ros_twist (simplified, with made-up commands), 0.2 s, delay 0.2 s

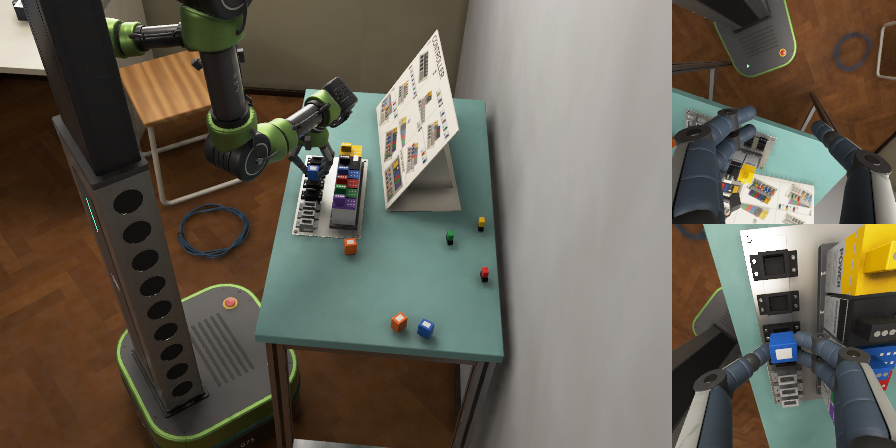R 361 -57 68, 4 -4 -100, 78 -63 5, 21, tips 0 -20 144, 12 19 146, -12 19 146. L 258 154 200, 2 -7 -100, 40 91 -5, 61, tips 0 39 146, 12 -39 147, -12 -39 147. Base. Camera -328 -1217 1303, 37 57 -73, 84 -54 1

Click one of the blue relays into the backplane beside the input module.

right_twist: {linear: {x: -0.001, y: -0.003, z: -0.037}, angular: {x: 0.00, y: 0.00, z: 0.00}}
right_gripper: {position: 0.007}
right_thumb: {thumb_x: 0.000, thumb_y: 0.000, thumb_z: 0.000}
right_index: {index_x: 0.000, index_y: 0.000, index_z: 0.000}
right_middle: {middle_x: 0.000, middle_y: 0.000, middle_z: 0.000}
left_twist: {linear: {x: 0.000, y: 0.000, z: 0.000}, angular: {x: 0.00, y: 0.00, z: 0.00}}
left_gripper: {position: 0.061}
left_thumb: {thumb_x: 0.000, thumb_y: 0.000, thumb_z: 0.000}
left_index: {index_x: 0.000, index_y: 0.000, index_z: 0.000}
left_middle: {middle_x: 0.000, middle_y: 0.000, middle_z: 0.000}
cmd_vel: {linear: {x: 0.000, y: 0.000}, angular: {z: 0.00}}
